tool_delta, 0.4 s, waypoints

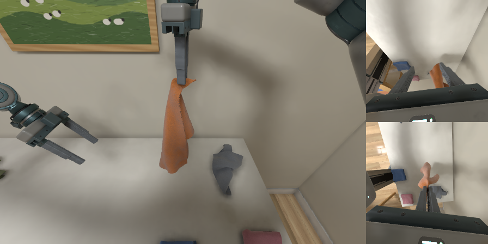R -2 158 399, 1 100 0, 28 0 96, 5. L -345 400 345, 57 82 0, 0 0 100, 85. Base. Head 0 38. Camera 1512, 0 62 79, 100 0 0

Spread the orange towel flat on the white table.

R500500500500500500495 L501500500 B500500500
